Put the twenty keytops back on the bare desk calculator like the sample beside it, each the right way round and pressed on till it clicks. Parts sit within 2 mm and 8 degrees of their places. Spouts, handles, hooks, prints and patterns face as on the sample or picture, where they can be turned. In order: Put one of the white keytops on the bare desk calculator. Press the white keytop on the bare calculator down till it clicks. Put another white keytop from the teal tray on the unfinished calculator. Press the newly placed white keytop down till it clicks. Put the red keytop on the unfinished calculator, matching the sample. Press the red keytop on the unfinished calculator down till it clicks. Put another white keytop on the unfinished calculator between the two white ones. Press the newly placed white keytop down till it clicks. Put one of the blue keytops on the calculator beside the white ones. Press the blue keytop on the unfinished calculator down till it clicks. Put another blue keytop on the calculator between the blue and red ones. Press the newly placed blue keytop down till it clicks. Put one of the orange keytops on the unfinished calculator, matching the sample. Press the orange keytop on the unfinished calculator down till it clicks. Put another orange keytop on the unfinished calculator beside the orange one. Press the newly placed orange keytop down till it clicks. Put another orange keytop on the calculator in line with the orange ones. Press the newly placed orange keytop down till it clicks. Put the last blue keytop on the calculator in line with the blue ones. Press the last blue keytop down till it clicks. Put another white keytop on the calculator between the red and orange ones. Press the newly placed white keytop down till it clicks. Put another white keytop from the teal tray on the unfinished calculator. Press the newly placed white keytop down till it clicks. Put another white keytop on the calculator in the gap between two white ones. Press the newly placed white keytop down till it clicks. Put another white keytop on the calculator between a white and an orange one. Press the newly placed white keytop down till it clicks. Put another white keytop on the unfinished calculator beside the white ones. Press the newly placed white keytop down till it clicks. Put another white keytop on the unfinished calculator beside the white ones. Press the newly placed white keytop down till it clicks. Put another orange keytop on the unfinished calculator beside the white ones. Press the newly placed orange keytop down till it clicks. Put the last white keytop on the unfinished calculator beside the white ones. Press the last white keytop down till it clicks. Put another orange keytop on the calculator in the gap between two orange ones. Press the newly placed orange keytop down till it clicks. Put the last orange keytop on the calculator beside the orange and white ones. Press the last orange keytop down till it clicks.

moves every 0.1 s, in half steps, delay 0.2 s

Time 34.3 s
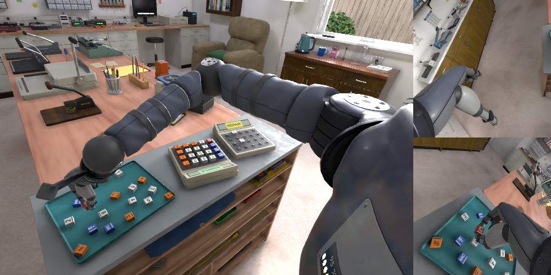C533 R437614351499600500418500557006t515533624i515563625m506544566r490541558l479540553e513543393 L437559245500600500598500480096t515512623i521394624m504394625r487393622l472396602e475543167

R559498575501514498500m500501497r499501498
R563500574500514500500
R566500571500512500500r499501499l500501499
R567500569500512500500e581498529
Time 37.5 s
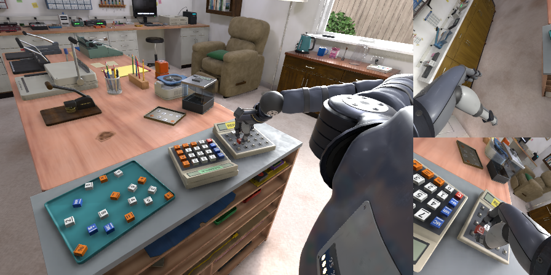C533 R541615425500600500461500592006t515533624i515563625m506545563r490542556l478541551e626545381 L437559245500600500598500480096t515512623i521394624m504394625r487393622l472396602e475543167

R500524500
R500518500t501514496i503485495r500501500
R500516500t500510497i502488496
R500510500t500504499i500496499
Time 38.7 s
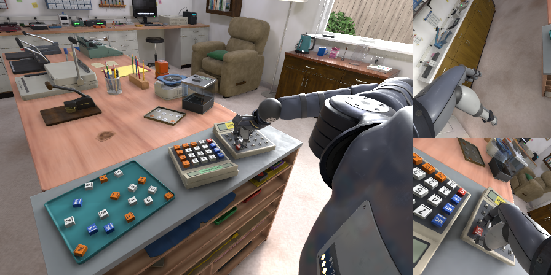C533 R541618426499600502461498592013t515528624i515568625m506545564r490542557l478541552e626547381 L437559245500600500598500480096t515512623i521394624m504394625r487393622l472396602e475543167

R489490530513500504500t500489500i500510500m500500502l500500503
R489496524510500503500m500500502r500500504l500500503
R491502516506500502500m500499505r500500502l500500502
R498512508r500500502
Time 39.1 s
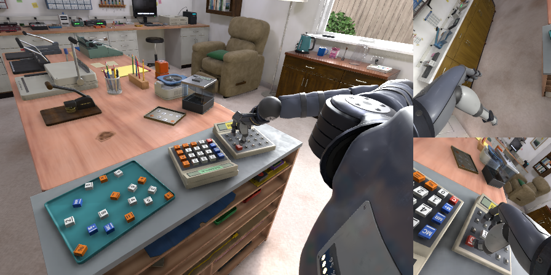C533 R539616433496599511462488592030t515516624i515578625m506544569r490541564l478540557e625548382 L437559245500600500598500480096t515512623i521394624m504394625r487393622l472396602e475543167

R499520502m500500504
R500526500l501500501e497516501
R502538501
R503542503
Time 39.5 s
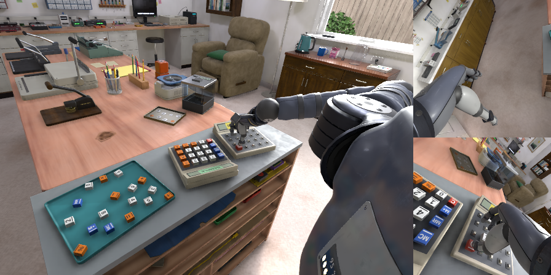C533 R538617433495599512462487591030t514516624i515578625m506544574r490541566l478540559e624550383 L437559244500600500598500480096t515512623i521394624m504394625r487393622l472396602e475543167

R505540506500500500500t503497501
R504526508t504496502l500499501
R505510510501502498500t504500502i500496500
R503494511491502495500t503507502i500489500
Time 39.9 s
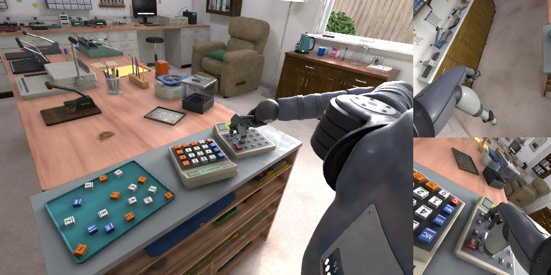C533 R538618433496599510461489592028t513518623i515578625m506544574r490541566l479539560e624550383 L437560244500600500598500480096t515512623i521394624m504394625r487393622l472396602e475543167

R498480506481500492500t501503500i500496499l500500499
R485474493487498494500t501510498i501491498m500500497r500500497l500501498
R470480480496496499500t501515497i502486497l501500497
R445492462500496500500t500502500i500498501m500500501r500500501l500500501
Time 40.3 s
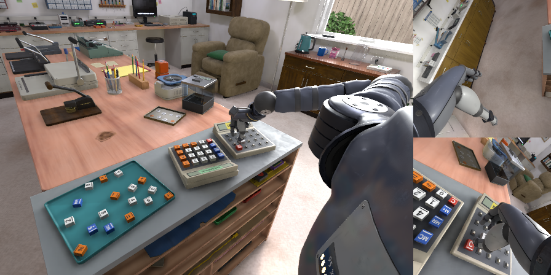C533 R537615432500600500461500592016t516525624i516569624m506544573r490541565l478539558e622545386 L437559245500600500598500480096t515512623i521394624m504394625r487393622l472396602e475543167

R421498451500496500500t499496501i499504501
R411500443500494500500t499499501i499501501m500500502r500500501l500500501e432514550
R410500439500494500500t499497501i499502501r500500501l501500500
R413500436500494500500t500504499i500495499m500500499r500500499
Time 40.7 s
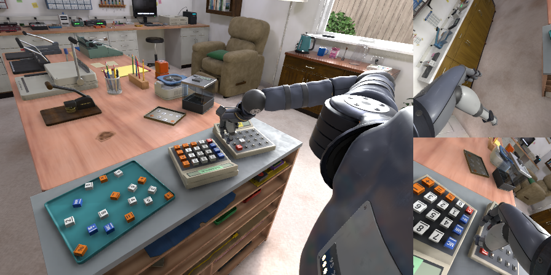C533 R522614423500600500458500591015t515526624i516568625m506544574r490540566l478539560e612547394 L437559245500600500598500480096t515512623i521394624m504394625r487393622l472396602e475543167

R416500434500496500500t500499500i500501500m500500501r500500501
R416500434500496500500m500500501
R418500435500494500500t500498501
R421502432500494500500
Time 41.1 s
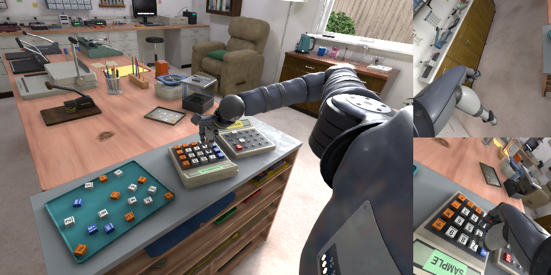C533 R504614409500600500454500589012t515528624i516566625m506543574r490540566l479539559e592546405 L437559245500600500598500480096t515512623i521394624m504394625r487393622l472396602e475543167

R421500430500494500500
R421500430
R422500428500496500500
R424500426500494500500e382492497
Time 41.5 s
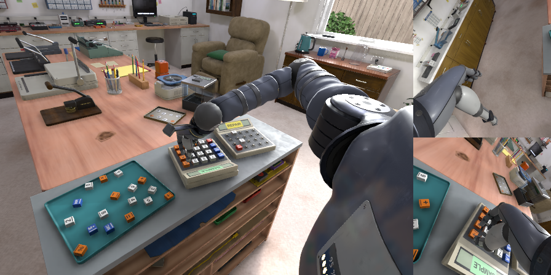C533 R484614392500600501451500587014t515526625i516567625m506544575r490540566l479539559e568545410 L437559245500600500598500480096t515512623i521394624m504394625r487393622l472396602e475543167

R427500425500494500500e385492487
R427502423500494500500e388492478
R428506421498494499500e392496471
R430510422499494502500e395502461
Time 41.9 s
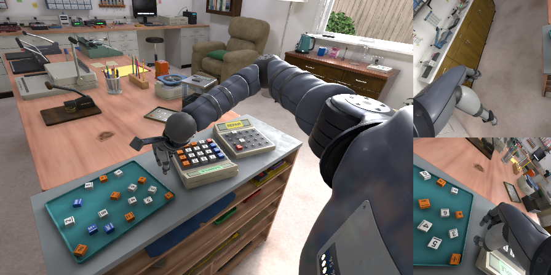C533 R470614378500600501447500585014t515526625i516567625m506544575r490540566l479539559e542543407 L437559245500600500598500480096t515512623i521394624m504394625r487393622l472396602e475543167

R436514424499496502500
R451516441500496500500
R471516464500496500500
R488510484
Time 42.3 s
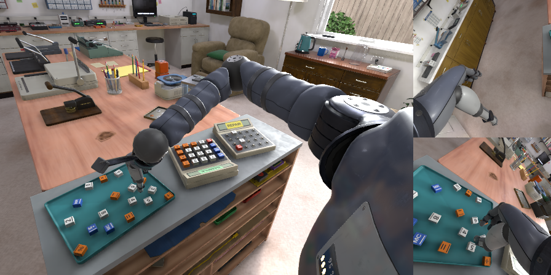C533 R456617362500600500444500583014t515526625i516567625m506544575r490540566l479539559e522545399 L436559245500600500598500480096t515512623i521394624m504394625r487393622l472396602e475543167

hold
hold
hold
R500512500
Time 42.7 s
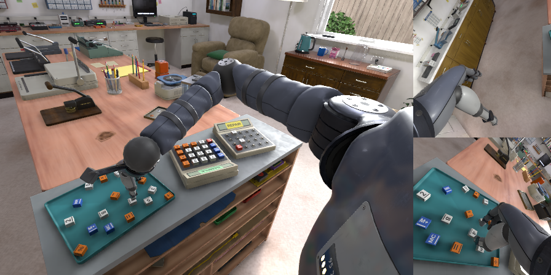C533 R455619360500600500444500583014t515526625i516567625m506544575r490540566l479539559e520545397 L437559245500600500598500480096t515512623i521394624m504394625r487393622l472396602e475543167

R500524500
R500534500
R500534500
R502528501
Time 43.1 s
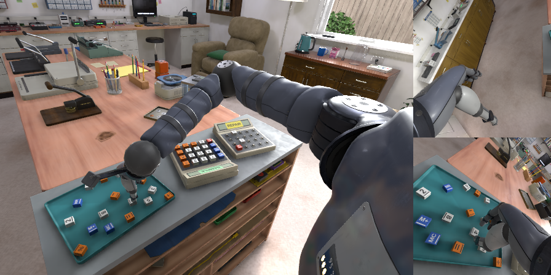C533 R455623360500600500444500583014t515526625i516567625m506544575r490540566l479539559e519548397 L437559245500600500598500480096t515512623i521394624m504394625r487393622l472396602e475543167

R499518502t500505500i499497500e495502496
R500512500t500506500
Rt500506500i500496500
Rt500505500i501496500
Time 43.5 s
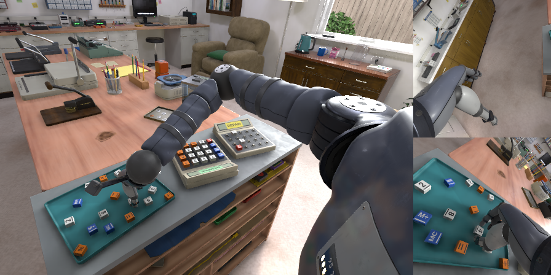C533 R455628360500600500444500583009t515531625i515565625m506544575r490540566l479539559e518549396 L437559245500600500598500480096t515512623i521394624m504394625r487393622l472396602e475543167

Rt500502499i500498500
R500496500t501507498i501493498m500500498r500500498l500500499
R500492500500498500500t501512496i502488496m500500497r500500497l500500497
R500480500500492500500t501514496i502487496m500500497
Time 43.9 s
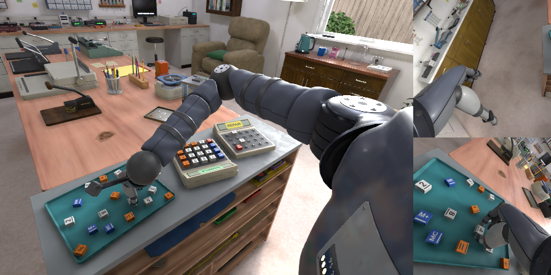C533 R455628360500600500444500583007t515532624i515564625m506544574r490540566l479539559e518549396 L437559245500600500598500480096t515512623i521394624m504394625r487393622l472396602e475543167

R501466503500484500500t501514495i502487496m500500497r500500497
R511454512500478500500m500500497r500500497l501501497
R525450522500472500500m500500497
R547456544500470500500m500500497r500500497
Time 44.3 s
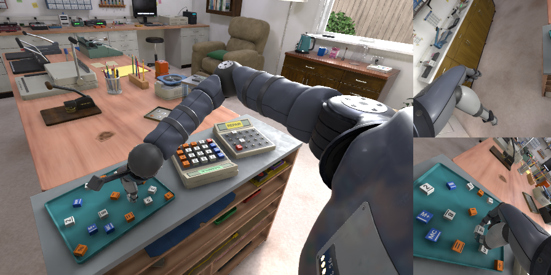C533 R456620362500600500433500574006t515533624i516563625m507544570r490540562l479539555e523546399 L436559245500600500598500480096t515512623i521394624m504394625r487393622l472396602e475543167

R566468564498470499500m500500497r500500497l500500498
R576484574498472499500
R576496574500470500500t502513496m500500497r500501497l500500498
R576500572500470500500
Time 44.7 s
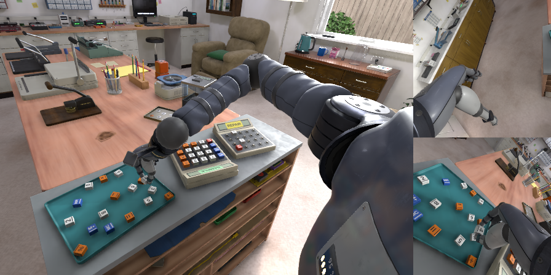C533 R468614373500600500420500560006t515533624i516563625m507544567r490540559l479540553e549544408 L437559245500600500598500480096t515512623i521394624m504394625r487393622l472396602e475543167

R576500572500470500500m500500497l500501499
R576500574500470500500
R576500574500470500500m500501498r499501499
R576500574500470500500e621514462
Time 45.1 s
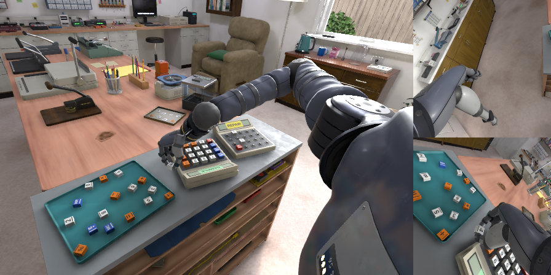C533 R485614389500600500409500541006t516533624i516563625m507544564r490541557l479541552e581546408 L437559245500600500598500480096t515512623i521394624m504394625r487393622l472396602e475543167

R576500574500470500500l500501499
R574500573500470500500
R576500574501470498500r500502499e568496464
R576500574501470498500e556502467
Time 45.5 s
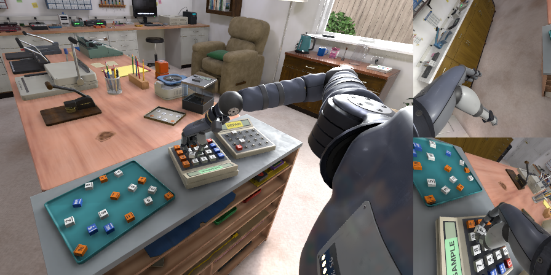C533 R503614407500600500401500517006t516533624i516563625m507545563r490542556l478542551e603547400 L437559245500600500598500480096t515512623i521394624m504394625r487393622l472396602e475543167

R574500573500468500500e542508473
R574500571500468500500e530516478
R574500571500468500500e520524483
R574500571500468500500e509524490
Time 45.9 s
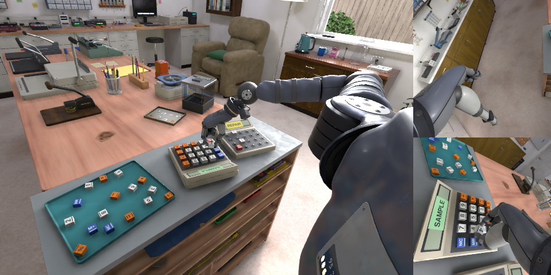C533 R520614423500600500400500495006t516533624i516563625m507545563r490543556l478542551e613549393 L437559245500600500598500480096t515512623i521394624m504394625r487393622l472396602e475543167

R576502572500470500500
R574500573503470499500
R571500568503470499500
R553498552500474500500
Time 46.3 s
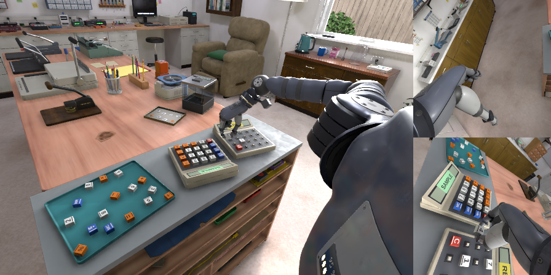C533 R536614438500600500404500473006t516533624i516563625m507545563r490543556l478542551e613553392 L437559245500600500598500480096t515512623i521394624m504394625r487393622l472396602e475543167

R534500533500480500500
R514500515501488498500
hold
hold
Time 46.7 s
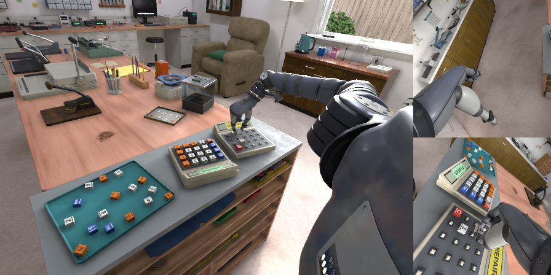C533 R542614444500600499408499461006t516533624i516563625m507545563r490543556l478542551e609554395 L437559245500600500598500480096t515512623i521394624m504394625r487393622l472396602e475543167

R500512500503500499500
R501526503
R501528503
R502524501
